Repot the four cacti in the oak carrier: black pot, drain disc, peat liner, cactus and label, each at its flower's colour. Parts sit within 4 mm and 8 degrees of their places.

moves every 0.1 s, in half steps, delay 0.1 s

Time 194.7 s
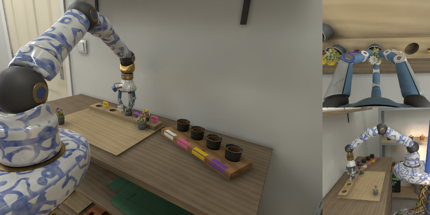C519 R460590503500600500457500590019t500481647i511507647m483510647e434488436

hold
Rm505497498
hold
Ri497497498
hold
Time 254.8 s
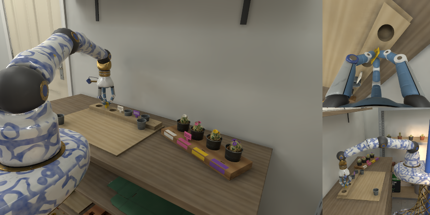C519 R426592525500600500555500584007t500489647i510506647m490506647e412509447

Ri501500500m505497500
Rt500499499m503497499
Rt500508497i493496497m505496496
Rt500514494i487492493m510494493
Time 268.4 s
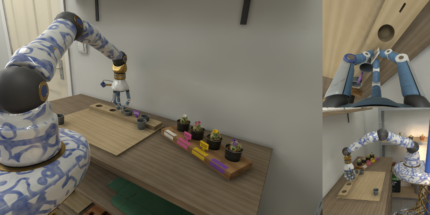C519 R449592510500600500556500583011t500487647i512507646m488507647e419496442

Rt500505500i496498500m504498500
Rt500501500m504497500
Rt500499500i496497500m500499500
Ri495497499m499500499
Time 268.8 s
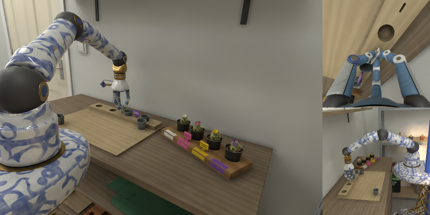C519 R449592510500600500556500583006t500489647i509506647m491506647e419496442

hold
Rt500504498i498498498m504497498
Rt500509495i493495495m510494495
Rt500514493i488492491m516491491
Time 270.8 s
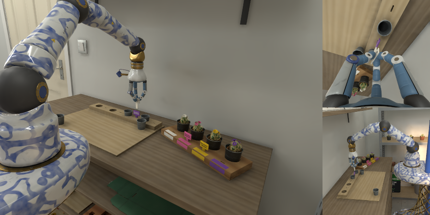C519 R477575490500600500567500574000t500490646i506504645m494504645e429481432

R590500435498516500500
R590500435500516500500
R590504435500516500500
R590506435500516498500
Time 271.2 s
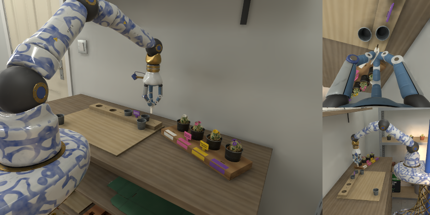C519 R496575477500600500575500566000t500490646i506504645m494504645e439480429

R590510437500514498500
R587516440500512500500e548518495
R576524446500510500500
R561530456500506498500
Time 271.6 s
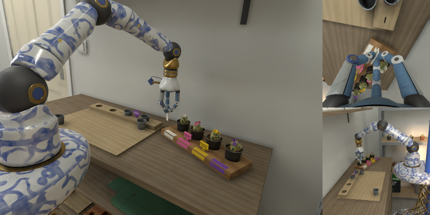C519 R514579464499600500581500559000t500490646i506504645m494504645e449483427

R540528472500504498500t500513493i488490491
R520526486
R505516495
R502508498
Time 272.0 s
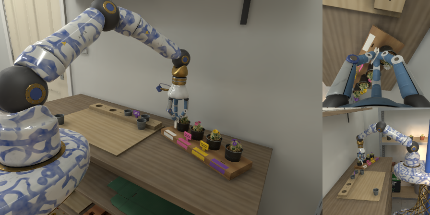C519 R520584460500600500582500557000t500490646i506504645m494504645e454486427

hold
hold
hold
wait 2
R493506497497504505500
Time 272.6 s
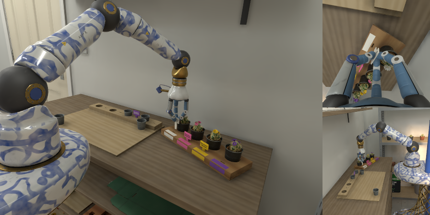C519 R520584460500600500582500557000t500490646i506504645m494504645e454487427

R487510494495506507500
R491512494
R495508495
R500506498
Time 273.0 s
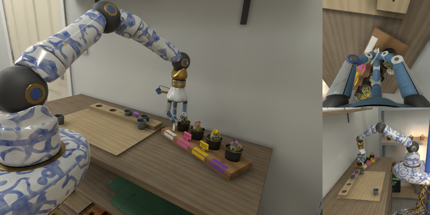C519 R518586459497600498583503555000t500490646i506504645m494504645e454488428

R500502500
hold
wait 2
R502502498
hold
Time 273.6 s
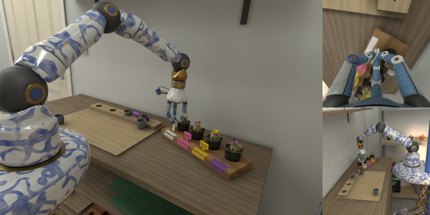C519 R518587459497600498583503555000t500490646i506504645m494504645e454488428

R502504498
R502504500
R500506500
R500504500
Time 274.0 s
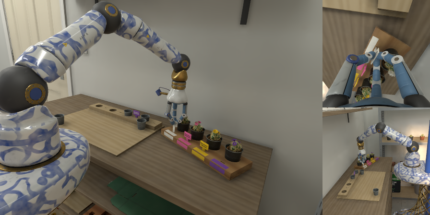C519 R519588458497600498583503555000t500490646i506504645m494504645e455488428

R500502500
hold
hold
R500506500
R500512500
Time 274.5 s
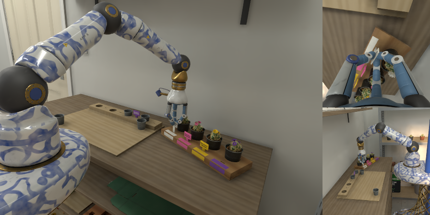C519 R519588458497600498583503555000t500490646i506504645m494504645e455489428

R500516500
R500516498
R500514498
R500510500t500510495i491492494m511493493
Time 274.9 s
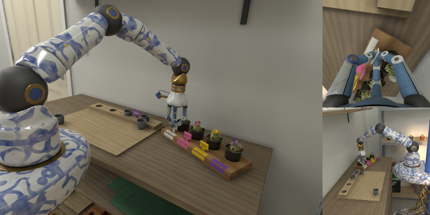C519 R519592458497600498583504555000t500490646i506504645m494504645e456490429

R500506500t500503498i497497498m504498498
R500502500t500499500i501500500m499500500
Rt500499500i501501500m499501500
Rt500499500i502501500m498501500
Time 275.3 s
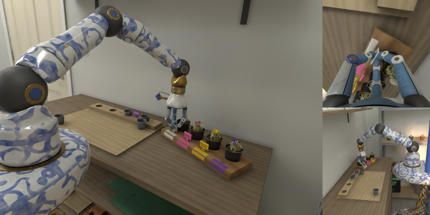C519 R519593458497600498583503555003t500488647i507505646m493505646e456491429

Rt500498500i502501500m498501500
Rt500497500i503501500m498501500
Rm498501500
Rt500499500i503502500m497501500
hold
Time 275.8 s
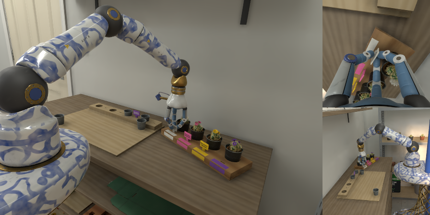C519 R519593458497600498583503555009t500485647i510506646m491507646e456491429

Ri502501501m497501501
Ri502501501
hold
hold
R500484500m499500500
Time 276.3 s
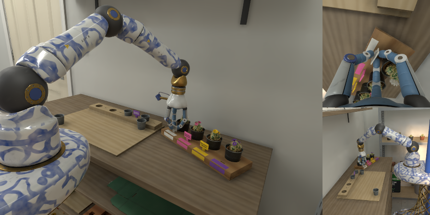C519 R519593458497600498583503555013t500485647i513508647m488508646e456491429

R498468502
R488458510500498500500
R471460521500496500500t500498500i502501500m498501500
R450468539500490500500
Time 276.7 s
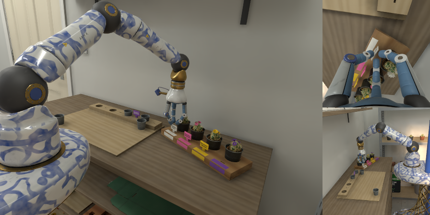C519 R516585461497600498583503556014t500485647i513508647m487508646e452487428

R432478553500486500500
R420486563502480500500
R414492566502476498500e444490514
R416496566502474498500e446496516
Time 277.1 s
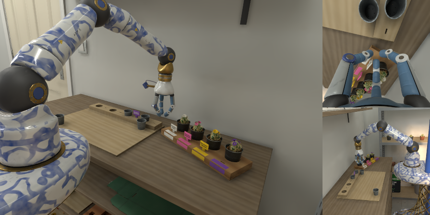C519 R500582473499600499574502567018t500483647i514509647m486509646e442483430

R415500568502474500500e452500515
R414502566502476500500
R416502566502478500500
R426504560500482500500
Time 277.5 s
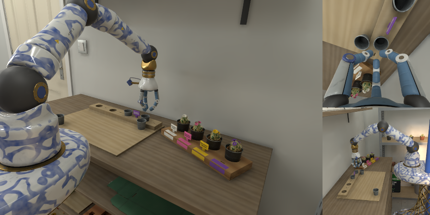C519 R482582487500600500561500579018t500483647i514509647m486509646e433484433

R438508550500486500500
R455510534500490500500
R471508521
R488506510
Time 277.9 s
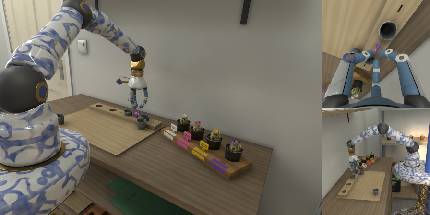C519 R472584495500600499555501584018t500483647i514509647m486509646e428486436

hold
hold
R500500500
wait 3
R504510499
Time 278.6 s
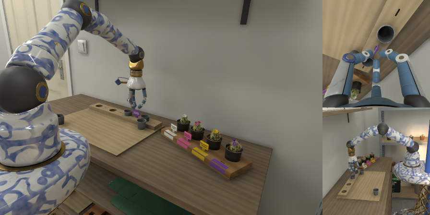C519 R471585496500600499555501584018t500483647i514509647m486509646e428487436

R506520499
R506526499
R504524499
R502522500502500500500
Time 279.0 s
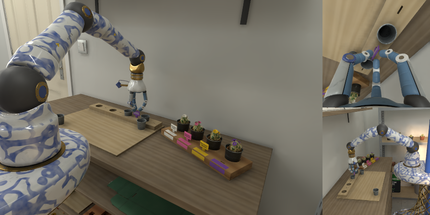C519 R472589496500600499555501583018t500483647i514509647m486509646e429489438

R500518500
R500510498
hold
R500500500
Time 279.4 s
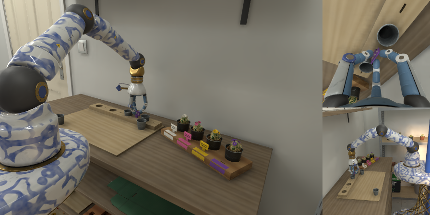C519 R472592496500600500555500583018t500483647i514509647m486509646e430490438

Rt500503500i497498500m502499500
Rt500505500i496497500m504498500
Rt500505500i496497500
Rt500505500i495497500m504497500
Rt500505500i495497500m504497500
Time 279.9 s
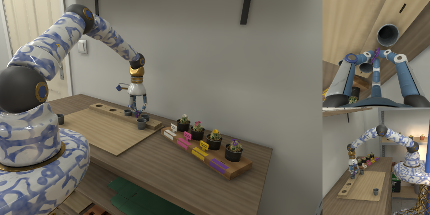C519 R472592496500600500555500583009t500488647i511506647m489507647e430490438

Rt500503500i495497500m504497500
Rt500500499i499499499m505497499
Rm506496499
Rt500505498i496497498m503498498
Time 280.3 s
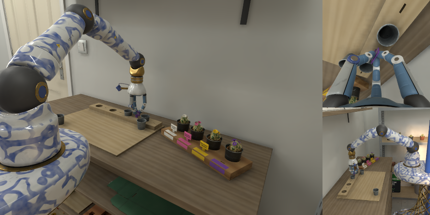C519 R472592496500600500555500583004t500488647i508505647m492505647e430490438

Rt500511496i489493495m507495496
Rt500515493i483490490m512492491
Rt500515492i483488488m515490489
Rt500515492
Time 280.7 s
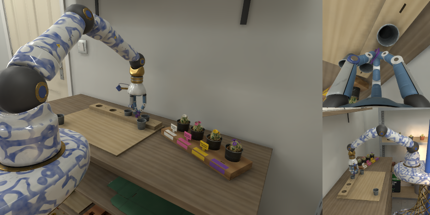C519 R472592496500600500555500583000t500491647i505505647m494505647e430490438

Ri485488489
Rm514490490
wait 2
R500484500
R502468500
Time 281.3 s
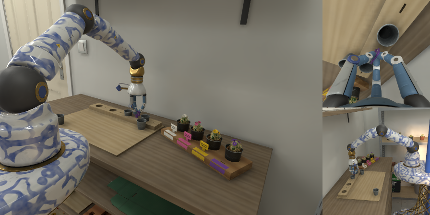C519 R472592496500600500555500583000t500491647i505505647m494504646e430489438

R503454495
R510450488500502500500e496478487
R525448471
R544452451498504500500i486487489
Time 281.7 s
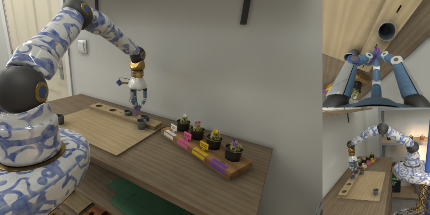C519 R474582494500600500556500583000t500491647i505505647m494504646e429484434

R561462434498506500500
R572472424500508500500
R574482417500508500500
R576486417500510500500
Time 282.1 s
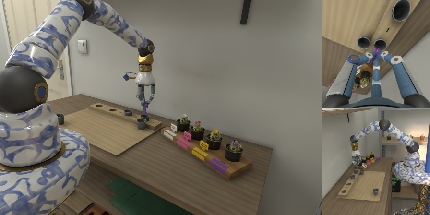C519 R487575480500600500559499581000t500491647i506504647m494504646e435477427

R576492417498510500500e535488477
R576494417498512500500m513489490e535492481
R576496417500512500500e537496481
R578498417500512500500
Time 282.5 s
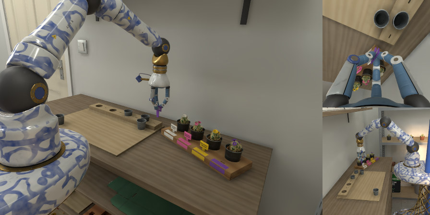C519 R503573462500600500565500576000t500491647i505504647m494504646e443475422

R578500417498512500500
R576500417498512500500i487486489
R576500417500512500500
R576498417500512498500
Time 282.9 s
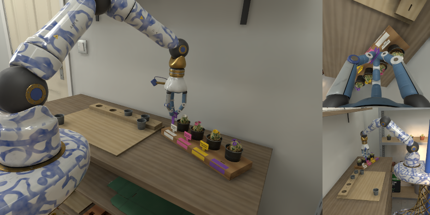C519 R520573445499600500572501570000t500491647i506504647m494504646e453475417

R576498417500512498500
R576500417500512498500i484490488m515491489
R576502417500510500500
R576506417500510500500e557528478
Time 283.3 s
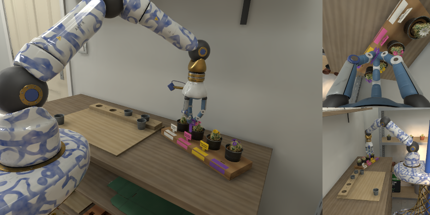C519 R536573427500600500578500563000t500491647i505504646m494504646e464479412

R576512417500510498500
R573520422500508498500
R563530432500506498500
R551538446
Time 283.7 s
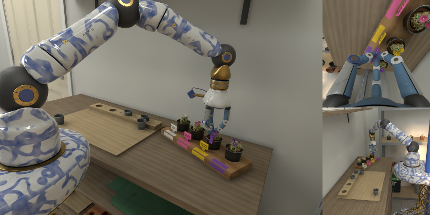C519 R552576410500600500581500558000t500491647i505505646m494505646e477487406

R531536468
R514530485500502500500
R503518495
hold
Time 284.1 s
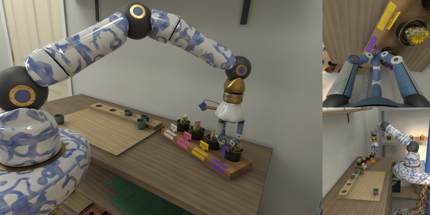C519 R558584404499600500582501557000t500491647i505505646m494505646e482491404

hold
R500500500
hold
hold
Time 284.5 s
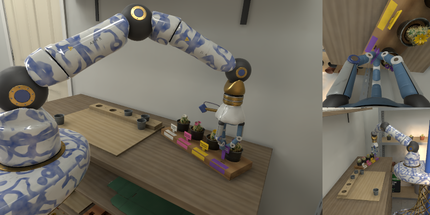C519 R558584404500600500582500557000t500491647i505505646m494505646e482491404

hold
R502506500496496503500i485488489
R502512500495494505500
R502512500
R502508500
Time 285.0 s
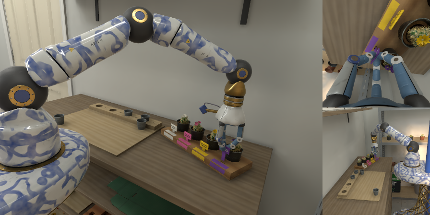C519 R558586404497600498581503559000t500491647i505504646m494505646e483494404

R502504500
R500502500
hold
hold
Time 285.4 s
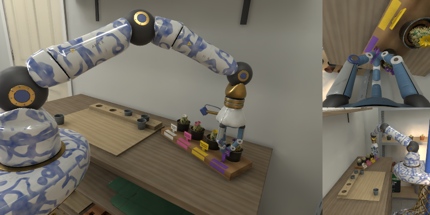C519 R558587404498600498581503559000t500491647i505504646m494505646e484494404

hold
R502502498
R502504498
R500504498
R500504500
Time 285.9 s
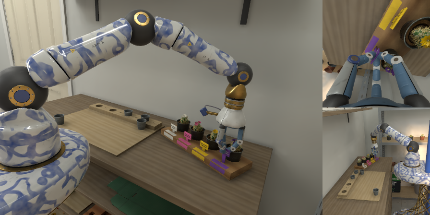C519 R558587403498600498581503559000t500491647i505504646m494505646e484495404

R500504500
R500506500
hold
hold
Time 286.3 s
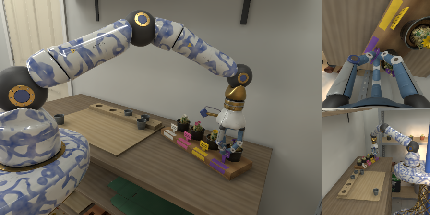C519 R558588403498600498581503559000t500491647i505504646m494505646e484495404

hold
R500504500
R500510500
R500516500
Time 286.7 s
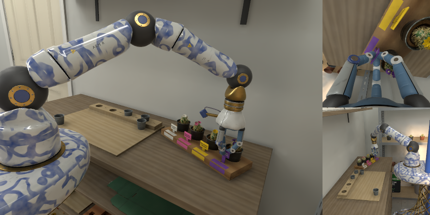C519 R558589403498600498581503559000t500491647i505504646m494505646e484496404

R500518500
R500514500
R500510500t500511494i489490492m511493492
Rt500504499i496497498m504497498
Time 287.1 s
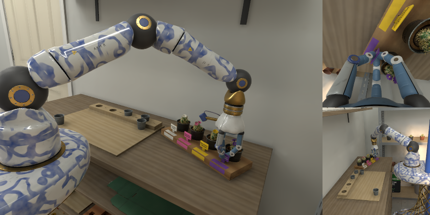C519 R558593403497600498581503559000t500491647i505504646m494505646e485497404

Rt500499500i501500500m499500500
R500502500t500499500i501501500m499501500
Rt500498499i502501499m499501499
Rt500498499m498501499
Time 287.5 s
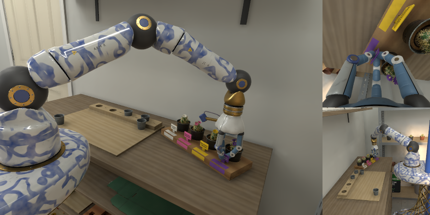C519 R558593403497600498581503559004t500488647i507506647m492506646e485497404

Rt500495500i505502500m496502500
Rt500496500m496502501
Rt500498500i505501501m496501501
hold
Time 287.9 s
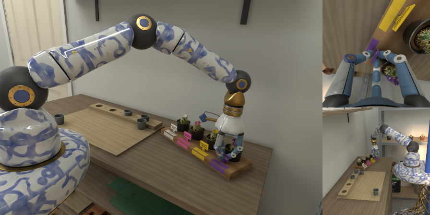C519 R558593403497600498581503559013t500484647i511507647m489508646e485497404

hold
hold
R500486500
R500470500t500498500i502502500m498501500
R498452500t500493500i507504500m493504500
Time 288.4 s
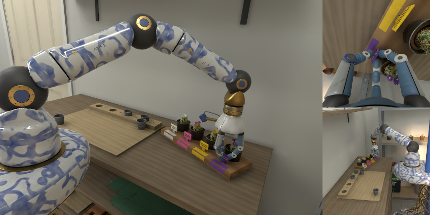C519 R558591403498600498581503559014t500484647i513507647m487507647e484496404

R498438498t500487500i512507500m488507500e482474501
R493422497500500498500t500483500i515509500m485509500
R488412492502500498500t500484500i515509500m485509500
R474412480502500498500
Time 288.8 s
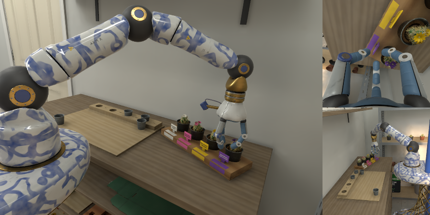C519 R558577403499600498581502559043t500470647i525515647m475514647e480488403

R460422473502500498500i506503500m494503500
R452442468502500500500
R451462466502500500500
R458480469
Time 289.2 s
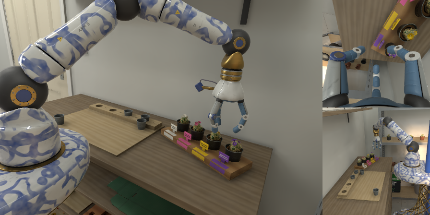C519 R549562397501600500581500559059t500462647i533519647m467519647e470475399

R467492477
R484498489
R495500497
hold
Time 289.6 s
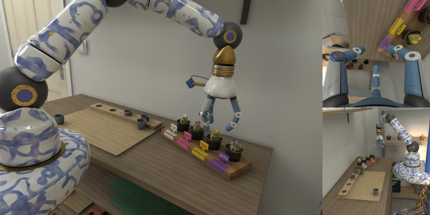C519 R544560393501600500581499559060t500462647i533519647m467519647e466471398

hold
hold
hold
hold
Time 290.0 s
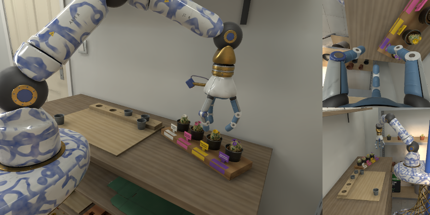C519 R544561393501600500581500559060t500462647i533519647m467519647e466471398

hold
hold
hold
hold
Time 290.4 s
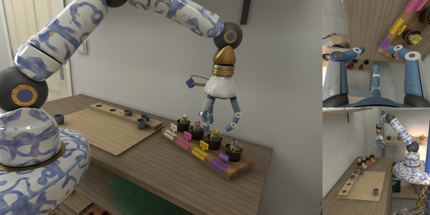C519 R544561393501600500581500559060t500462647i533519647m467519647e466471398

done
